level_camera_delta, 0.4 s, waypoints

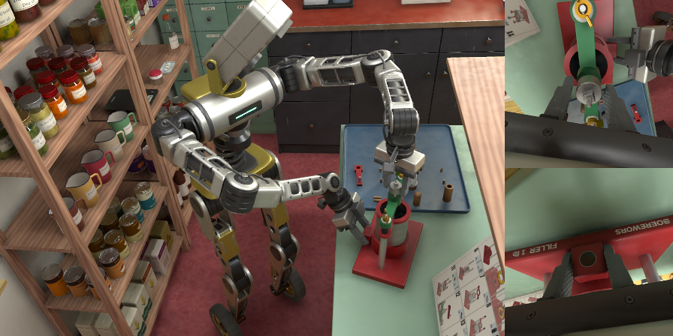R 210 1113 940, 52 82 -25, 44 0 90, 39. L 271 896 910, 0 100 0, -72 0 69, 40. Base. Camera 2031, -7 65 75, 99 11 0

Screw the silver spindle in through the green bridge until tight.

R500500500500500500488 L500500499500391499500 B500500500
